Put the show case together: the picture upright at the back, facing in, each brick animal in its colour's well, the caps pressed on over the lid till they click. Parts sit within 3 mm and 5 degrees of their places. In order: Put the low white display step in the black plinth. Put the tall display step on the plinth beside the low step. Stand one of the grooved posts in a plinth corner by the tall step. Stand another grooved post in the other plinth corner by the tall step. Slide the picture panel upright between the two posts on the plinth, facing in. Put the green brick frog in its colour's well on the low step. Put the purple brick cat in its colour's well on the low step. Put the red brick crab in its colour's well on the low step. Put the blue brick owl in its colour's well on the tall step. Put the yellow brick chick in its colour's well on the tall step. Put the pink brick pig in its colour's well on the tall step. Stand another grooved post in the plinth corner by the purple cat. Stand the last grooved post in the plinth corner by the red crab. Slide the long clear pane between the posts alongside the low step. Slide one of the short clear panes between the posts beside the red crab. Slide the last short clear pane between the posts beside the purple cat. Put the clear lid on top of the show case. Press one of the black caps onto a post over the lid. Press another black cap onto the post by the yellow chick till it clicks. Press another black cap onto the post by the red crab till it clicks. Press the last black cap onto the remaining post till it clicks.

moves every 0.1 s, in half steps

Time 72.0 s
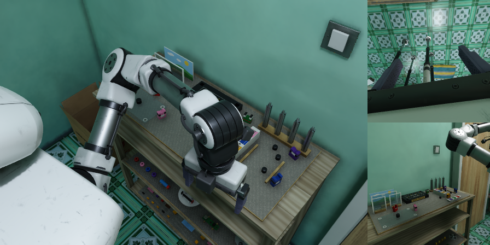C548 R506658335500600499584500446110e455626403

hold
B503502498
B509509493
B519517485
B529525478
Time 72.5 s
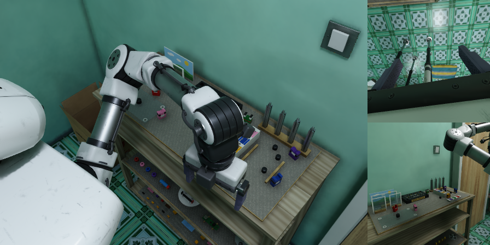C548 R506658338500600500582500443110e457626407

B536532473
B540536470
B542537468
B542536468
B539534471
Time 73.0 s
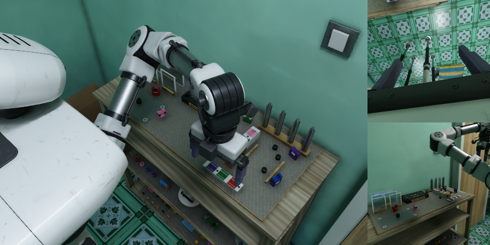C548 R509658354499600500576500434110e467626427

B534529475
B526523480
B517515487
hold
hold
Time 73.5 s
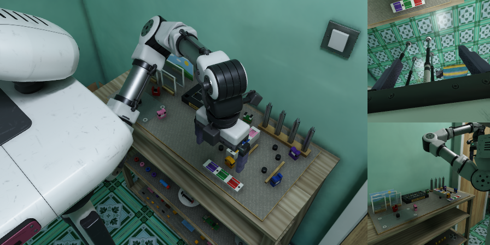C548 R511658362499600499572500431110e474627438

hold
hold
hold
hold
hold
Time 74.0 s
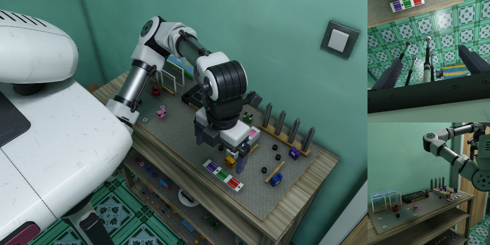C548 R511658361499600500572500431110e474626438

R502516508500510500460
R505534519500524500460
R508562534500544500460
R511586545500560500500e498580540
R515600552500570500500e469560542
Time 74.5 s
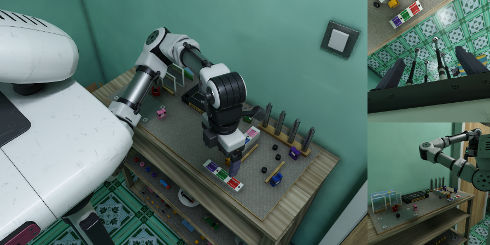C548 R512670367499600499549500413099e475639444

R515602554501572498460e455548539
R514604556501574498461e453546535
R513604558500574500500e461564533
R513604558500574500500e461562529
R514604556500576500500e461556524
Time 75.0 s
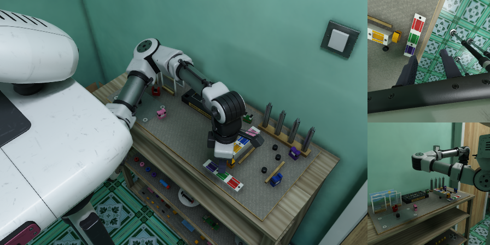C548 R516700383499600499479499402046e464654453

R514602556501576498500e464560519
R514600553501572498500e468572516
R511590545500560500500e473564512
R508576534500546500500
R504552521501526498500
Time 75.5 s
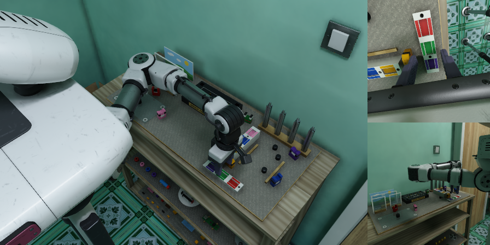C548 R519723394499600499432498427046e456670457

R502532508501510498500
R499516502
hold
R500500500
hold
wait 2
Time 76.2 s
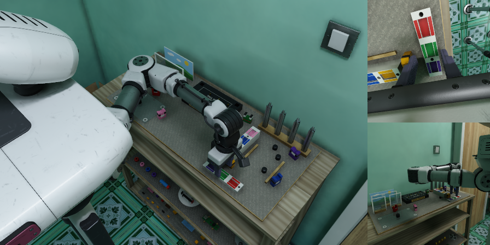C548 R519726395500600499431499428046e455672458

R499510497
R500522496502502501500
R500534496
R499538497
R499532497
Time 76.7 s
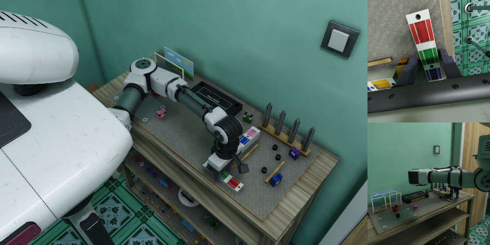C548 R519732394499600500430499428046e456675457

R500520500
R500510500
hold
hold
R500500500499500502460
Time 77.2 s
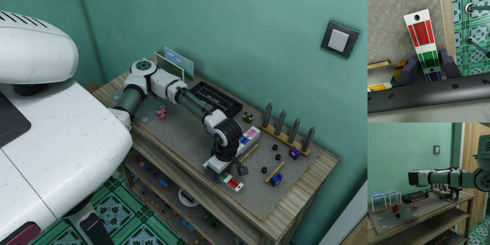C548 R519735394499600500430499428046e456677457

R500500500499500502460
R500500500500500500460
R500500500500500500460
R500500500500500500490
R500500500500500500490
R500500500500500500490
hold
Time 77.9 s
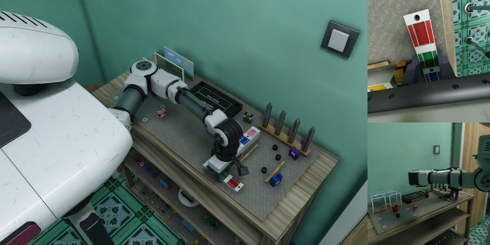C548 R519735394499600499430498428033e456677457

hold
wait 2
R500482500500498500500e499484502
R501462503500496500500
R499438513500486500500
R497426526500472500500
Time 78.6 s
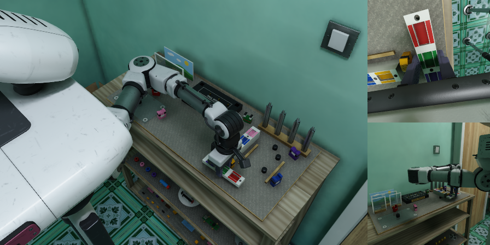C548 R519726396499600499436499424033e455673458

R495434545500450500500
R493456562500430500500e447470509
R493478578500412500500e442478506
R492490587503404499500e437484506
R491498589503402499500e441492504
